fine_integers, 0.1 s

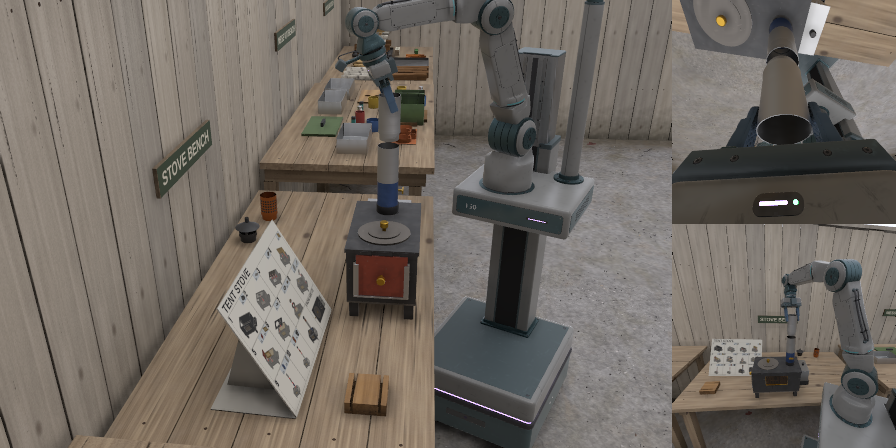R 402 -224 1177, -22 26 -94, -77 -64 1, 59. Base. Camera 1874 557 1625, -76 -49 -43, -54 84 -2
40190,-22421,117736,-26784,12567,4801,5906,0,0,0

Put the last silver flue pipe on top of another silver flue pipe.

40229,-22469,117028,-26794,12570,4765,4885,8,0,1
